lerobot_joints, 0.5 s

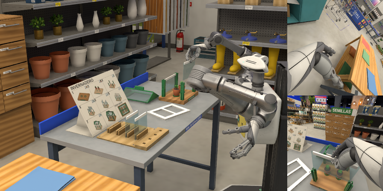R joints 101 134 -70 113 -66 64 -139, 399 -464 268, 37 38 -85, 88 -44 19, 0, tips 18 45 131, 25 61 134, 7 60 134, -11 46 60. L joints 119 35 78 143 -74 -102 -17, 282 545 157, 93 3 -36, 19 -88 43, 104, tips 9 10 133, 25 -112 135, 6 -113 135, -11 -113 131. Torso joints 442. Base. Camera 545 2024 865, 6 -94 -32, -100 -7 -1
{"right_j1.pos": 101.2, "right_j2.pos": 134.0, "right_j3.pos": -69.7, "right_j4.pos": 112.5, "right_j5.pos": -66.4, "right_j6.pos": 63.8, "right_j7.pos": -139.3, "right_grip.pos": 0, "right_thumb_x.pos": 17.9, "right_thumb_y.pos": 45.4, "right_thumb_z.pos": 131.4, "right_index_x.pos": 25.2, "right_index_y.pos": 60.9, "right_index_z.pos": 134.2, "right_middle_x.pos": 7.2, "right_middle_y.pos": 59.5, "right_middle_z.pos": 133.6, "right_ring_x.pos": -11.0, "right_ring_y.pos": 46.4, "right_ring_z.pos": 60.1, "left_j1.pos": 118.9, "left_j2.pos": 35.4, "left_j3.pos": 78.4, "left_j4.pos": 142.7, "left_j5.pos": -73.8, "left_j6.pos": -101.8, "left_j7.pos": -16.5, "left_grip.pos": 100, "left_thumb_x.pos": 8.8, "left_thumb_y.pos": 9.9, "left_thumb_z.pos": 133.1, "left_index_x.pos": 24.9, "left_index_y.pos": -112.5, "left_index_z.pos": 134.8, "left_middle_x.pos": 6.5, "left_middle_y.pos": -112.5, "left_middle_z.pos": 135.3, "left_ring_x.pos": -11.4, "left_ring_y.pos": -113.2, "left_ring_z.pos": 131.3, "t1.pos": 442.1, "forward.pos": 0.0, "left.pos": 0.0, "turn_left.pos": 0.0}

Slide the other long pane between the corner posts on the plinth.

{"right_j1.pos": 102.4, "right_j2.pos": 134.7, "right_j3.pos": -71.8, "right_j4.pos": 113.4, "right_j5.pos": -66.7, "right_j6.pos": 63.0, "right_j7.pos": -139.7, "right_grip.pos": 0, "right_thumb_x.pos": 20.9, "right_thumb_y.pos": 89.4, "right_thumb_z.pos": 100.4, "right_index_x.pos": 20.0, "right_index_y.pos": 33.4, "right_index_z.pos": 119.0, "right_middle_x.pos": 4.1, "right_middle_y.pos": 34.4, "right_middle_z.pos": 116.6, "right_ring_x.pos": -11.0, "right_ring_y.pos": 46.0, "right_ring_z.pos": 60.2, "left_j1.pos": 119.0, "left_j2.pos": 35.3, "left_j3.pos": 78.3, "left_j4.pos": 142.6, "left_j5.pos": -73.9, "left_j6.pos": -101.8, "left_j7.pos": -16.4, "left_grip.pos": 100, "left_thumb_x.pos": 8.8, "left_thumb_y.pos": 9.9, "left_thumb_z.pos": 133.1, "left_index_x.pos": 24.9, "left_index_y.pos": -112.5, "left_index_z.pos": 134.8, "left_middle_x.pos": 6.5, "left_middle_y.pos": -112.5, "left_middle_z.pos": 135.3, "left_ring_x.pos": -11.4, "left_ring_y.pos": -113.2, "left_ring_z.pos": 131.3, "t1.pos": 441.2, "forward.pos": -0.1, "left.pos": 0.1, "turn_left.pos": 0.0}
